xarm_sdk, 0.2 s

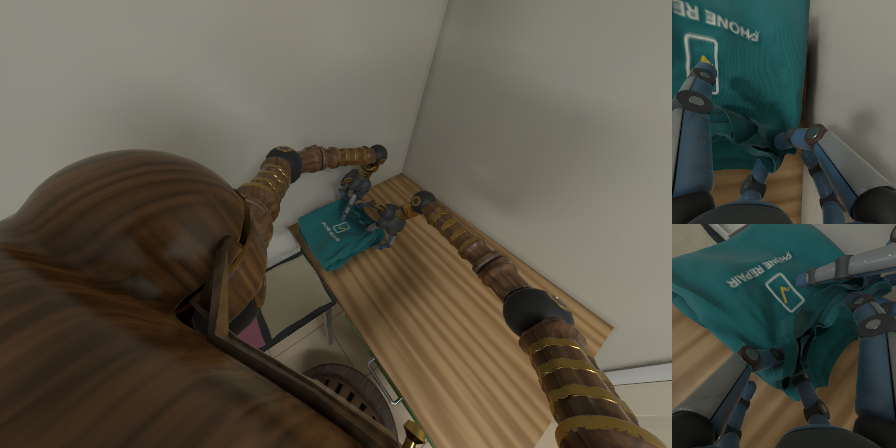R 662 331 877, -15 56 -82, 93 -19 -31, 2, tips 0 -9 178, 115 0 177, 1 13 179, -80 0 179. L 735 528 878, -25 34 -91, -49 76 42, 0, tips 0 -5 166, 122 0 174, -1 -20 185, -53 0 179. Base. Head 40 50. Camera 98 54 1648, 49 41 -77, 64 -77 0
right.set_servo_cartesian([661.7, 331.3, 876.8, -159.4, -29.3, 68.0])
right.set_gripper_position(9)
right.move_thumb(0.0, -8.9, 178.2)
right.move_index(115.0, 0.0, 176.7)
right.move_middle(1.4, 12.8, 178.7)
right.move_ring(-79.8, 0.0, 178.6)
left.set_servo_cartesian([735.4, 528.2, 878.1, 154.9, -1.2, -146.9])
left.set_gripper_position(0)
left.move_thumb(0.0, -5.1, 166.1)
left.move_index(122.3, -0.1, 174.4)
left.move_middle(-0.8, -20.1, 184.9)
left.move_ring(-52.5, -0.1, 178.8)
base.move(0.0, 0.0, 0.0)
head.move(39.9, 50.0)

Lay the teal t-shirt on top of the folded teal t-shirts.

right.set_servo_cartesian([673.8, 327.4, 867.6, -157.3, -29.0, 66.0])
right.set_gripper_position(0)
right.move_thumb(0.0, 3.0, 171.0)
right.move_middle(-0.3, 2.3, 173.0)
left.set_servo_cartesian([748.9, 524.1, 868.7, 153.5, -2.0, -147.3])
left.move_thumb(0.0, -7.1, 164.8)
left.move_index(122.4, -0.1, 174.4)
left.move_middle(0.4, -10.1, 180.6)
left.move_ring(-53.3, 0.0, 178.9)
